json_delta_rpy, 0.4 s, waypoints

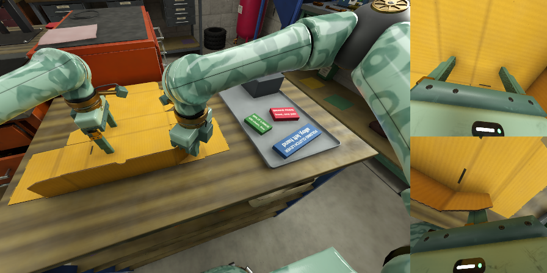R 459 -61 29, 0 0 -100, 72 -69 0, 0. L 596 175 15, 0 0 -100, -100 0 0, 100. Base. Head -16 50. Camera 217 -22 380, 62 -18 -76, -27 -96 0

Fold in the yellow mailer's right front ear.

{"right": {"position": {"x": 38.4, "y": 48.5, "z": -0.8}, "rotation": {"roll": -0.1, "pitch": 0.2, "yaw": -17.8}}, "left": {"position": {"x": -0.6, "y": 0.4, "z": -15.3}, "rotation": {"roll": 0.0, "pitch": -0.1, "yaw": -0.1}}, "base": {"forward": -0.2, "left": -0.1, "turn_left": 0.0}, "head": {"pan": 0.1, "tilt": 0.1}}
